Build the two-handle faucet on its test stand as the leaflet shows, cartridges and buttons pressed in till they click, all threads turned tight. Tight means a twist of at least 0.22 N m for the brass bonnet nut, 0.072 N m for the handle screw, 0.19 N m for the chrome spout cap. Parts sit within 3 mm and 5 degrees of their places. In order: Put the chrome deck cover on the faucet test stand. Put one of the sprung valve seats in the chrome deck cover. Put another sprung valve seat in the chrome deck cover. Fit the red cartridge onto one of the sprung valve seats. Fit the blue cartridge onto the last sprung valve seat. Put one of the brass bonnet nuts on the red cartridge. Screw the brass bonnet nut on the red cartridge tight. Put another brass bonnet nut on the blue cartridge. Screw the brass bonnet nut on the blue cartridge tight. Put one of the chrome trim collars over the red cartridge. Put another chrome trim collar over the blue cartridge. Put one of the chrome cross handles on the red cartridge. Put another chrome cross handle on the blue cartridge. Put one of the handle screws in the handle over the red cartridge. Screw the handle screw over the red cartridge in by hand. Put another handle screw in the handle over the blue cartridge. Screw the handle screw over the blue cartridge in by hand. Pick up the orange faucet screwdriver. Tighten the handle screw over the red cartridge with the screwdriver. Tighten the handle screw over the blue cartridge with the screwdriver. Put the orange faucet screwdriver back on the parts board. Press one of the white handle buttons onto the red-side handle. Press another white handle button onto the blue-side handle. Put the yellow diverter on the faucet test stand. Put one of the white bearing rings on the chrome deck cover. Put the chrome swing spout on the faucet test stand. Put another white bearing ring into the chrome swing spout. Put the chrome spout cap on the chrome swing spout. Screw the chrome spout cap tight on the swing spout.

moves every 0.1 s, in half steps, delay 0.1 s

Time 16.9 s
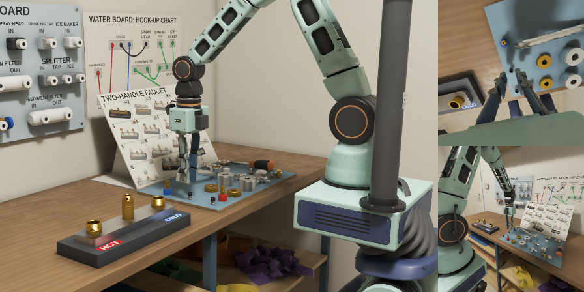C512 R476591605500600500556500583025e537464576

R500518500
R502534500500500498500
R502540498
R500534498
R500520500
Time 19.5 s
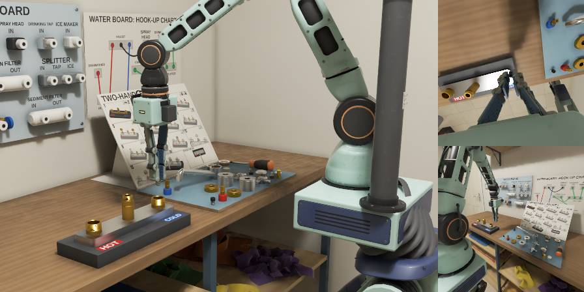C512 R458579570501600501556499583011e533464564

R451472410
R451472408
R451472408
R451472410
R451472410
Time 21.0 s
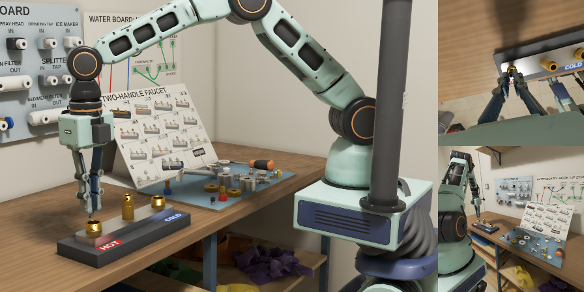C512 R431581520500600500556500583011e509482545

hold
R504500499
R506500499
R505502497
R502502498
R502504498
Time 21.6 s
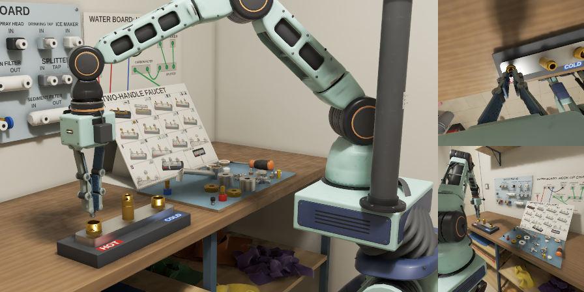C512 R432582519500600500556500583011e510481545

R502504498
R502506498
R500510500
R500512500
R500512500
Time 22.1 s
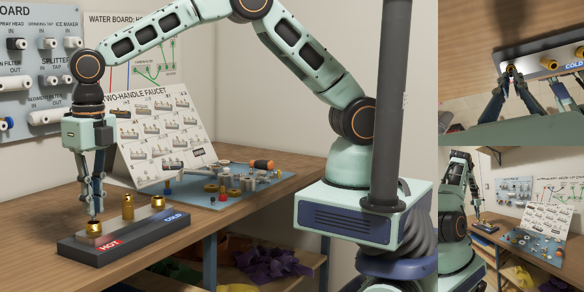C512 R432583519500600500556500583011e510481544

R500510500
R500510500
R500510500
R500510500
R500510500
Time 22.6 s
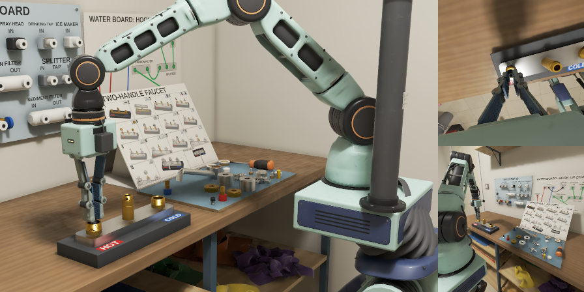C512 R432586519500600500556500583011e509482544

R500510500
hold
R500500500
hold
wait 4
R500498500500502500517
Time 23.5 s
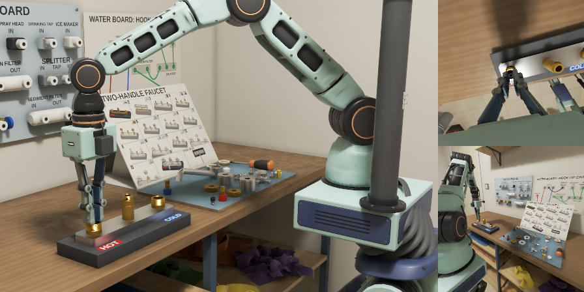C512 R432587519500600500556500583011e508483544

hold
R500498500
hold
hold
R500470502500500500493
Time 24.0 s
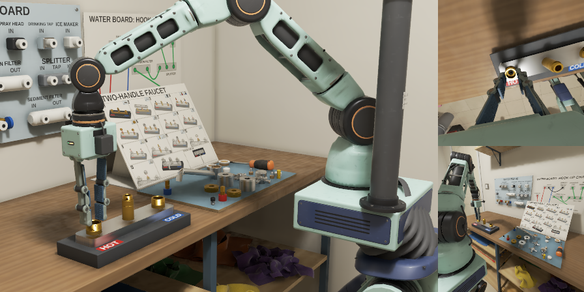C512 R432587519500600500556500583028e508482544

R503438507
R520422524
R537428545
R553460568
R563496580
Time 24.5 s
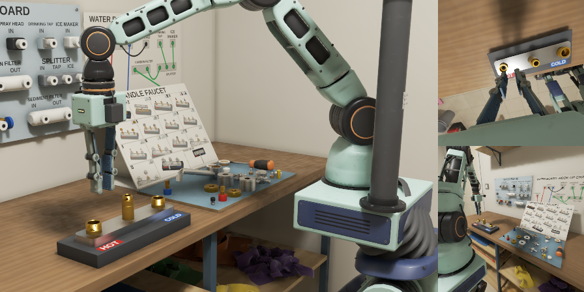C512 R438571526499600500556501583021e516475548

R566514587
R568518587502498498500
R568520587
R566520585
R570520589
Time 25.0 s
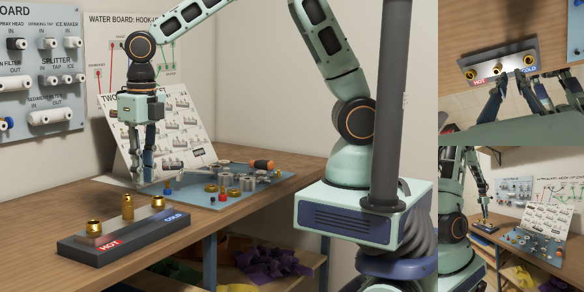C512 R456575550500600500555500583021e532464556

R568520587
R568520587
R568522587
R570520587
R568520585
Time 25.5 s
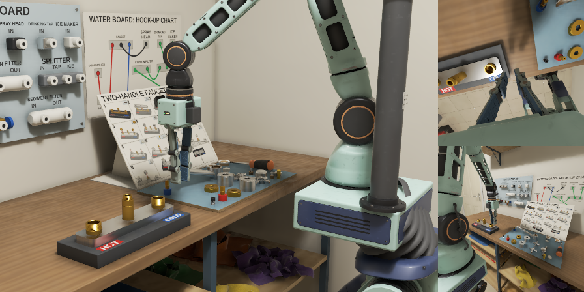C512 R475581573500600500555500583021e543459562

R568520587
R564522584
R548530563
R532536540
R517526519
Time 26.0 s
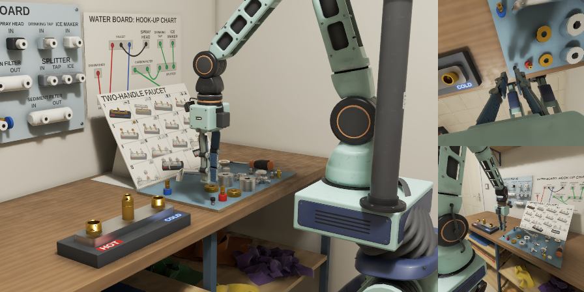C512 R491588594500600500556500583021e549458567

hold
hold
hold
R498520500
R498538498498500500500
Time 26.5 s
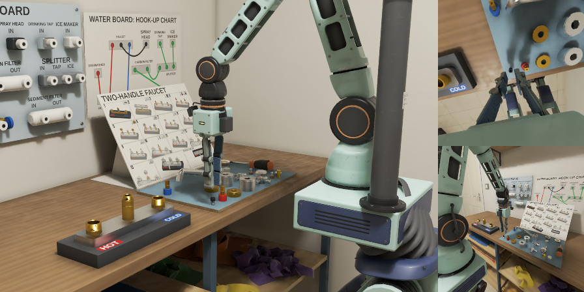C512 R492591595500600501556499583021e548458568

R500544498
R502538498
R500522500
hold
hold
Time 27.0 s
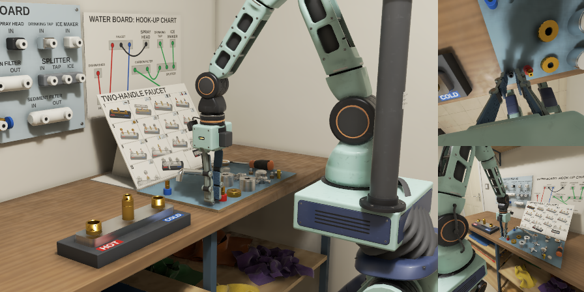C512 R492600595501600500556500583021e541461571

R500498500500500500479
hold
R500500500
hold
hold
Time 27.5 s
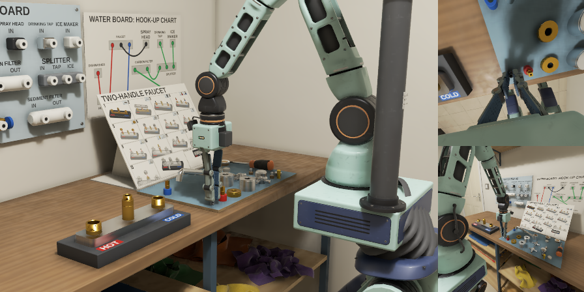C512 R492599595500600500556500583012e541461571

hold
hold
hold
R498478498
R493454493
R472448473
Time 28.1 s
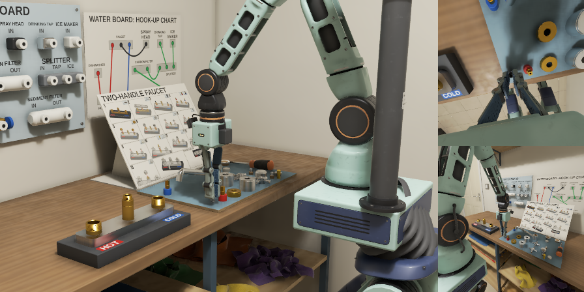C512 R492596595500600500556500583011e542461571

R452456451
R436462436
R431468431
R429472429500500502500
R431472431
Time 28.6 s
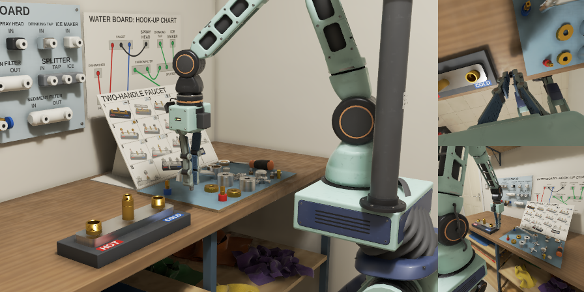C512 R477585580501600500556499583011e543459565

R431472429
R433476431
R448498448
R465516465
R484516485
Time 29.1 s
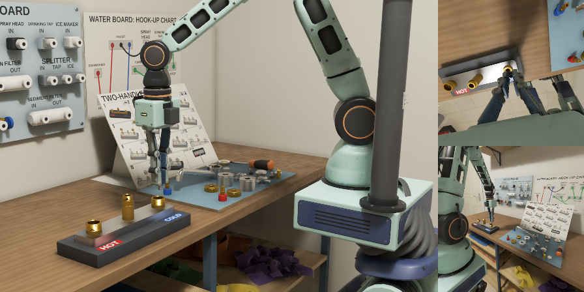C512 R460581563500600500556500583011e535463561

R495506495
hold
hold
hold
R504500501
R506500501
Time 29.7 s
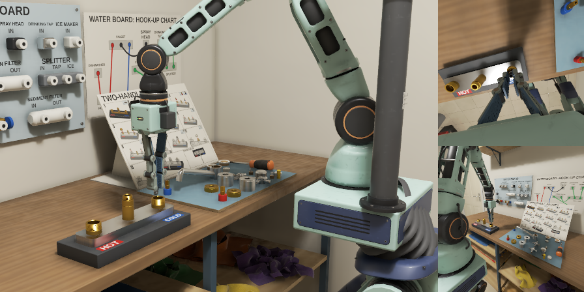C512 R459582562500600500556500583011e532464561

R504500501
R504502499
R502504498500500498500
R502504498
R500506500
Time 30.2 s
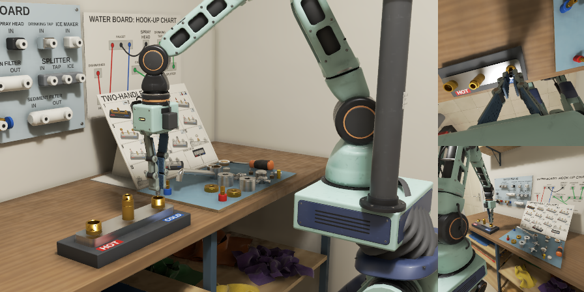C512 R460583562500600500556500583011e533464560

R500510500
R500512500
R502510500
R502510500
R500510500
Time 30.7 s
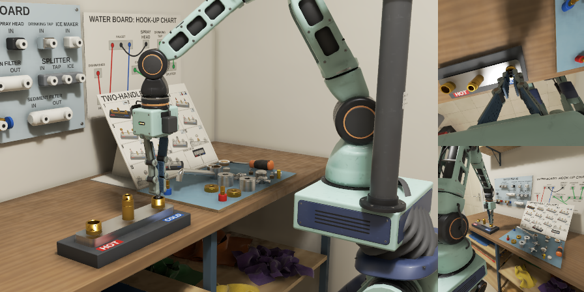C512 R460585562501600500556500583011e531464561

R498510500
R500510500
R500510500
R500510500
R500500500
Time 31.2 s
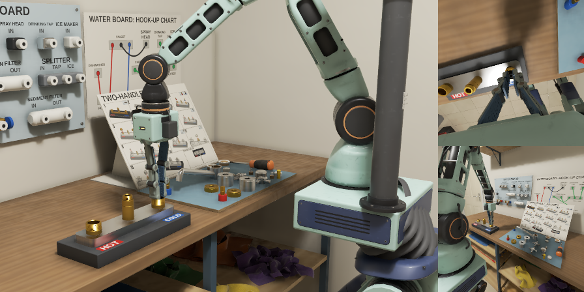C512 R460587562500600500556500583011e530465561

hold
hold
hold
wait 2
R500498500500500500516
hold
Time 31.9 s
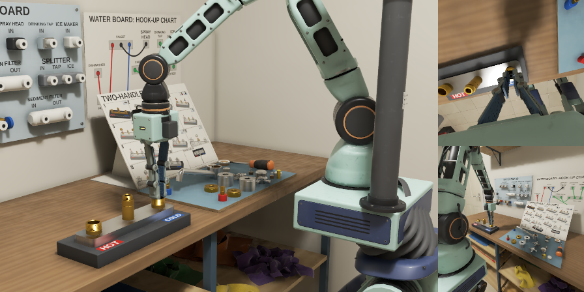C512 R460587562501600500556500583011e530465561

hold
hold
hold
R502476502500500500494
R508454510
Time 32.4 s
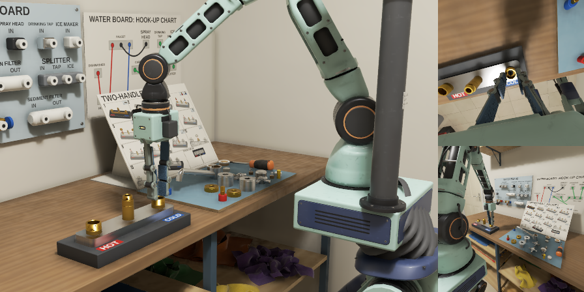C512 R460587562501600500556500583027e530465561

R529460533
R551482558500496500500
R562498572500494500500
R566504573500494500500
R564506572
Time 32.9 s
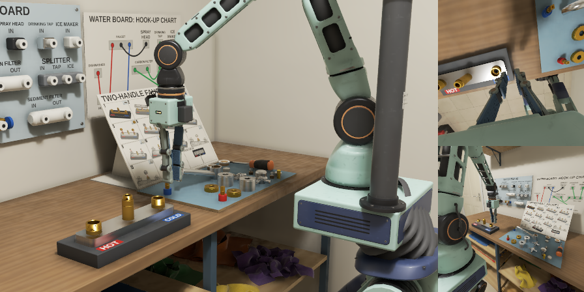C512 R470580572500600500554500584021e541460563

R564506572500496498500
R564506572502494498500
R564506572
R564506572500496500500
R559508569500496500500
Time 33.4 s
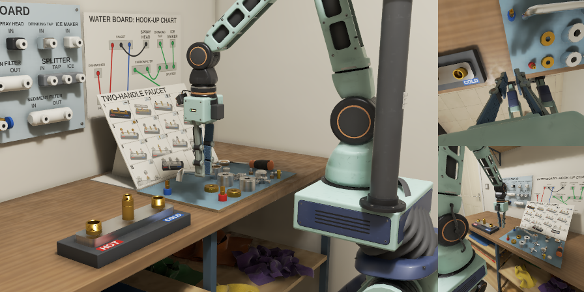C512 R488582592500600500550500587021e551457565

R546520553500496498500
R527530529
R512524512
hold
R500500500
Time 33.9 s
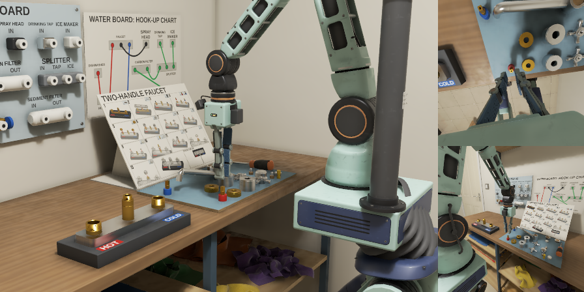C512 R498587604500600500548500588021e552457569

hold
R498502500
R498516500500506500500
R498532502500510500500
R500542502
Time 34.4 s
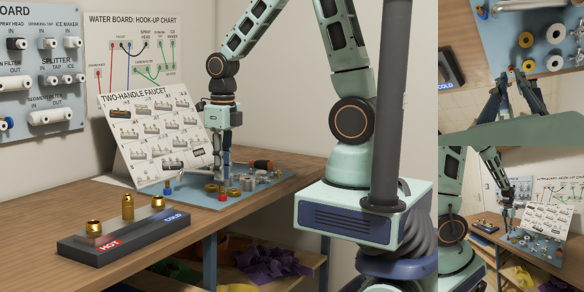C512 R498589604500600500550500586021e551458569

R502538500
R502524500
hold
hold
R500498500500500500479
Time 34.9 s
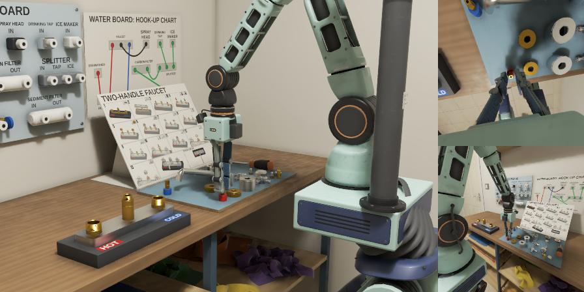C512 R498596604500600500552500586021e546460573

hold
hold
hold
hold
hold
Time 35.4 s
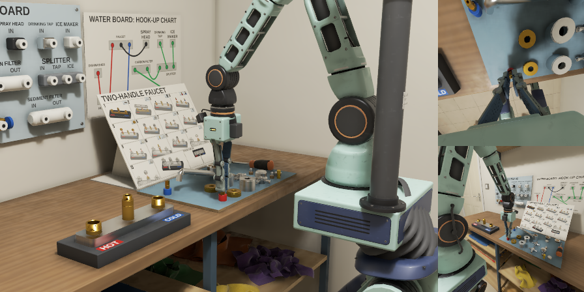C512 R498596604500600500552500586008e546460573

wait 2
R498476498
R492454490
R473448467
R451456443500502500500
R438466426
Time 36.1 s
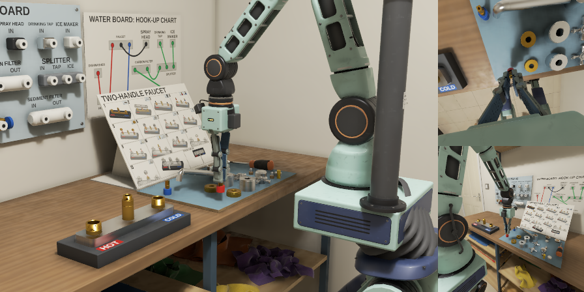C512 R496588601500600500552500586008e550458569

R433472419
R435474419
R435474421500502500500
R433474419
R433476419498502502500
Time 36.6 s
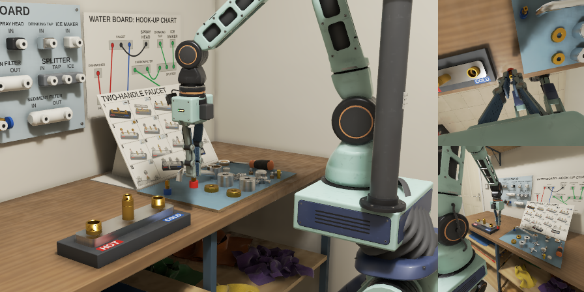C512 R478580580501600501553499585008e547458563

R437476422
R433474421
R431474419
R433474419500502500500
R435476419
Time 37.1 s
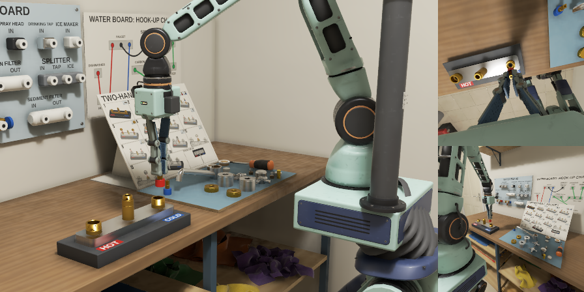C512 R460573558501600500554499584008e537462559

R433474419500502502500
R433474421
R435476421
R435480419
R437488422500502502500
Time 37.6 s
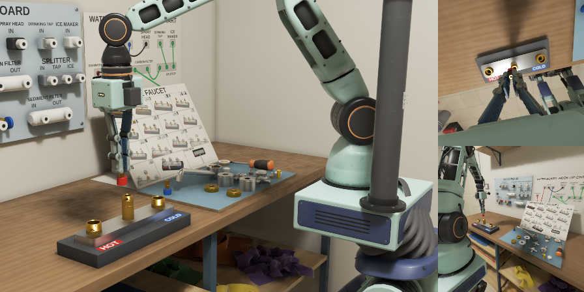C512 R442565536501600501555499583008e523469552

R445522433
R458558450
R476572473
R492564490
R502536502
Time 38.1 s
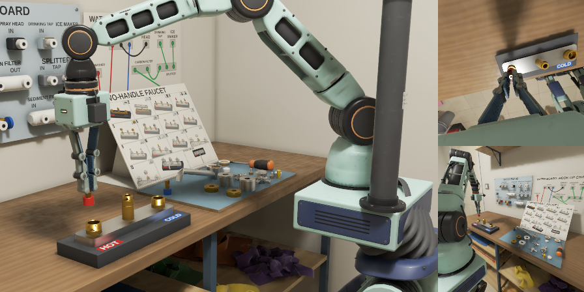C512 R429574521501600501556499583008e510481545

R502510502
hold
hold
hold
R504500499
R509500495
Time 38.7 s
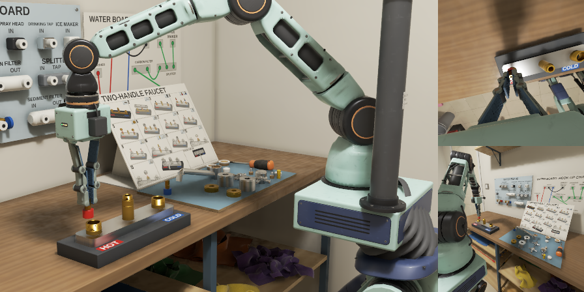C512 R429578521500600500556500583008e509482545

R509500494498500500500
R509502495
R507502497
R505500497
R504502499500500498500
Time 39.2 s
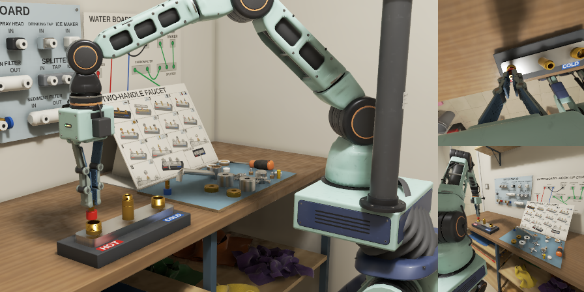C512 R431579520500600500556500583008e510480545

R502504498
R500506498
R502508500
R502510502
R500512500
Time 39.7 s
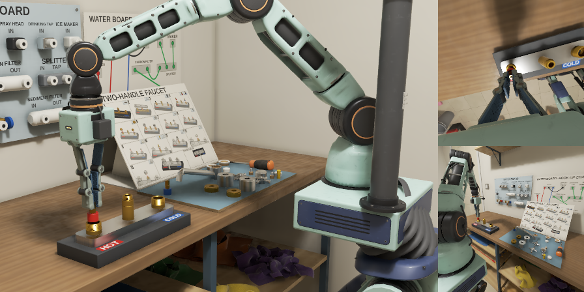C512 R432580519501600500556500583008e510481545

R500512500
R500512500
R500510500
R500510500
R500510500
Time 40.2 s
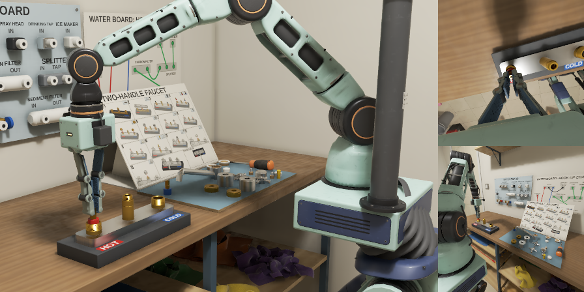C512 R432583519501600500556500583008e509482544

R500510500
R500514500
R500518500
R500524500500500500500
R500528500
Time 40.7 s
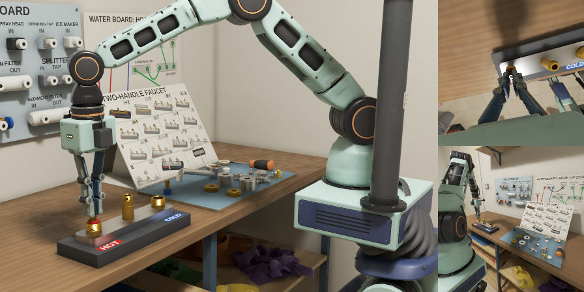C512 R432584519500600500556500583008e509482544

R500532500
R498502500
hold
hold
hold
